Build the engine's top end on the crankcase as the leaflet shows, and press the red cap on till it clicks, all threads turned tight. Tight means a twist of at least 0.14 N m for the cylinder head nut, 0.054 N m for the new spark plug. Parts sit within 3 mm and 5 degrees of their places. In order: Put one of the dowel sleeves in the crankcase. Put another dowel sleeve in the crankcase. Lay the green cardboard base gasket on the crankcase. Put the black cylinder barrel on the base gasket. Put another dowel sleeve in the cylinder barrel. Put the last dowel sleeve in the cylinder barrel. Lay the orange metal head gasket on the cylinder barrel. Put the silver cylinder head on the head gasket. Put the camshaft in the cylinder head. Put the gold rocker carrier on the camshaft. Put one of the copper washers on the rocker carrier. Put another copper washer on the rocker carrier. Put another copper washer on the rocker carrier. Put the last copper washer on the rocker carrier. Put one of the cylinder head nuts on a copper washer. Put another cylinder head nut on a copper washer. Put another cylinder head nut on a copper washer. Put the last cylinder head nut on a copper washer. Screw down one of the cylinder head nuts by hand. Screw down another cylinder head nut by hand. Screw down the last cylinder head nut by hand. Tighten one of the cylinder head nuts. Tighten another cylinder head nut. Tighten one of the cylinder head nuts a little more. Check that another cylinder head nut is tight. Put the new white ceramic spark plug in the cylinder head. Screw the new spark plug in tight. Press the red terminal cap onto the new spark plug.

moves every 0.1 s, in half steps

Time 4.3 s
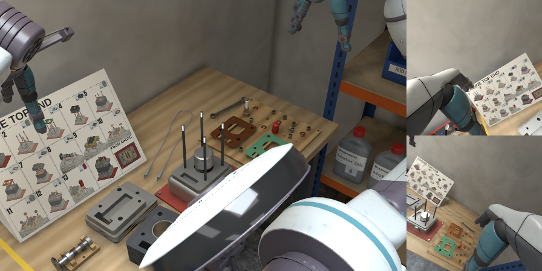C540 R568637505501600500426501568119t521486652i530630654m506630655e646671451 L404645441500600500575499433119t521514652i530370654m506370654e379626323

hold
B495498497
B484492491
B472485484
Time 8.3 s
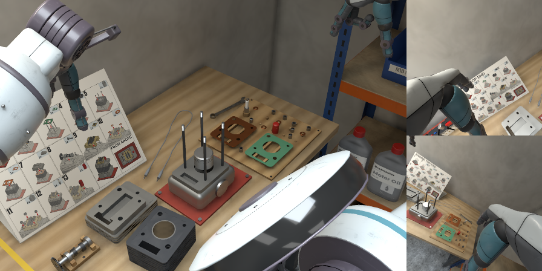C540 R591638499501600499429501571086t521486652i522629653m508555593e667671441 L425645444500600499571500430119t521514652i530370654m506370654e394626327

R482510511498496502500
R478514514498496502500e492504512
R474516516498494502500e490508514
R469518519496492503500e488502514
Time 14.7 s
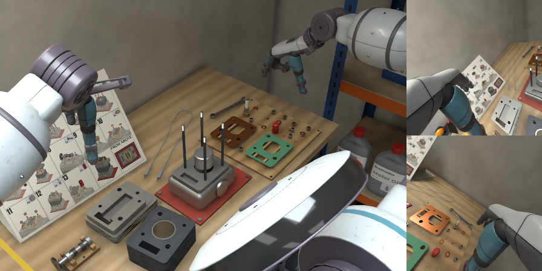C540 R560705556501600500424501565086t521486652i522629653m508555593e649636452 L436661439499600499537500407119t521514652i530370654m506370654e387638321

L532550483500536498500e483542481
L534552484500536498500e483544481
L532550485500536498500
L532552485500536500500
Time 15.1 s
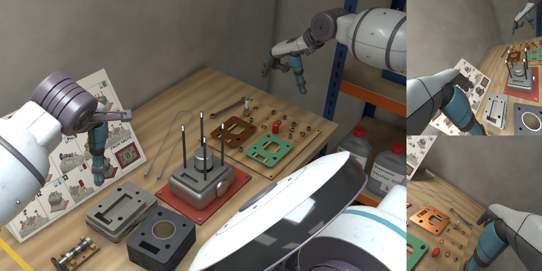C540 R560705556501600500424501565086t521486652i522629653m508555593e649636452 L442672435499600500512500401119t521514652i530370654m506370654e384647317

L532550485500536500500
L532552485500536498500
L532550485500536498500
L530550485500536498500e492538491
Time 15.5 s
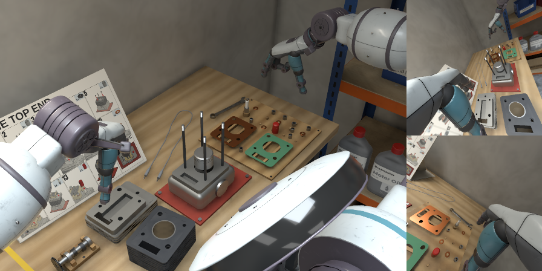C540 R560705556501600500424501565086t521486652i522629653m508555593e649636452 L449682432499600500486500401119t521514652i530370654m506370654e382657316

L526542488500530498500
L519530491500520500500
R500500500 L511516494500510500500
hold
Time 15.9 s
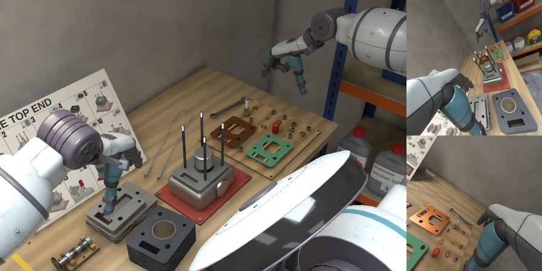C540 R560705556501600500424501565086t521486652i522629653m508555593e649636452 L453687430499600500473500404119t521514652i530370654m506370654e381661315

hold
hold
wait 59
R493506493500490500500t500503501i500490502
R483514483500480500500t500506501i500487502
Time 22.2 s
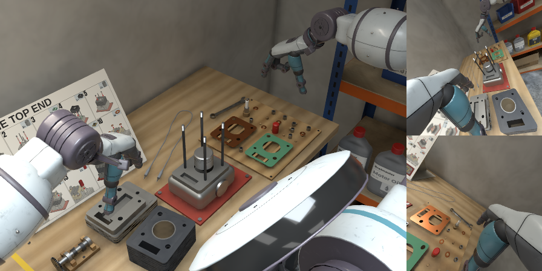C540 R559705555501600500423501564084t521487652i522627653m508555593e649637452 L453687430500600500473500404119t521514652i530370654m506370654e381661315

R475522474498470500500t500509501i500485501
R473524470498464500500t500510500i500488500
R470528468500462500500t500510500i500489500
R468528467500460500500t500510500i500490497
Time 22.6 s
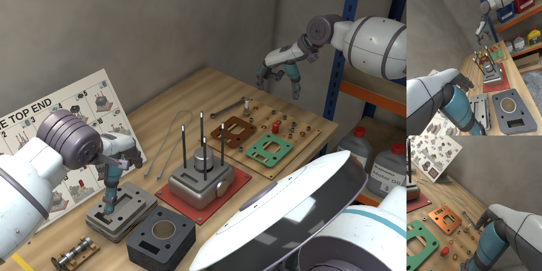C540 R553710549501600500410501543063t522499653i522609654m508555593e650648455 L453687430500600500473500404119t521514652i530370654m506370654e381661315

R468526465498460500500t499511500i500490491
R468526465498460500500t500510500i502490486
R466526467498462500500t500510495i502491484
R466528467498462500500t502511487i502491489
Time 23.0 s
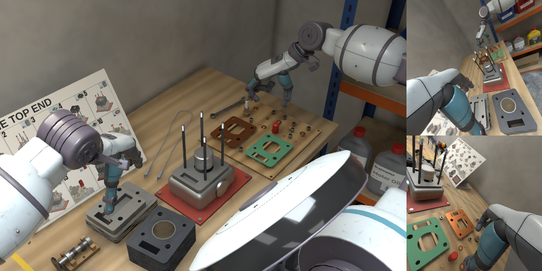C540 R547715542501600500401501516042t522512652i524594640m508555593e648654459 L453687430499600500473500404119t521514652i530370654m506370654e381661315

R466526467498460500500t502510483i502491495
R466528465498460500500t502509485i502490499
R466528465500462500500t501509491i501495500
R466526467500462502500t500510496i500495500
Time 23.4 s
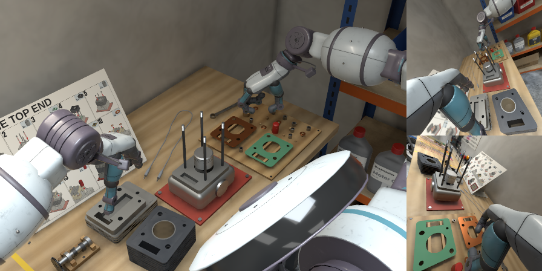C540 R540721535501600500401501488024t524525634i526583635m508555593e641651463 L453687430499600500473500404119t521514652i530370654m506370654e381661315

R468526467498460502500t500509499i500496500
R468526467498460500500
R466528465498462500500t500502500
R466526465498462500500t500501500
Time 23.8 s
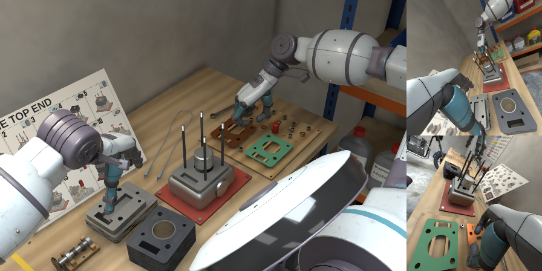C540 R533726528500600500408500461013t524533633i526580635m508554593e633647467 L453687430499600500473500404119t521514652i530370654m506370654e381661315

R468528467500460500500t500502500
R466526467500460500500t500499500
R466526467498462500500t500502499i500497499m500500499
R468526467498462500500t500501500i500500501m501500500
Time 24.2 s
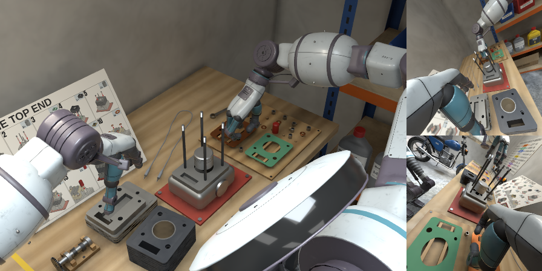C540 R527731521500600499423500436012t524534633i526579635m508554592e624645472 L453687430499600500473500404119t521514652i530370654m506370654e381661315

R473522472500468500500i500499500
R480516479500478500500t500504499i500497499m500500498e465488512
R490508489500490500500t500501500i500501500m500500501e481490505
R497502496500496500500
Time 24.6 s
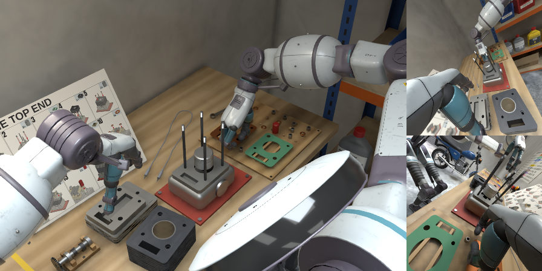C540 R522735516501600499435500424008t524537632i526577634m509554591e617643475 L453687430500600500473500404119t521514652i530370654m506370654e381661315

hold
hold
hold
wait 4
R511510494
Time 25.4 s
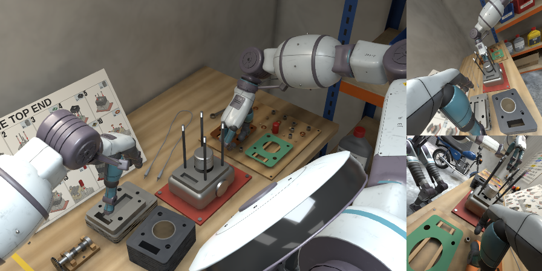C540 R523735516501600499435500424010t524537633i526580635m509554593e616643475 L453687430500600500473500404119t521514652i530370654m506370654e381661315

R520520487
R518524489498500500500
R507520495
R500514500
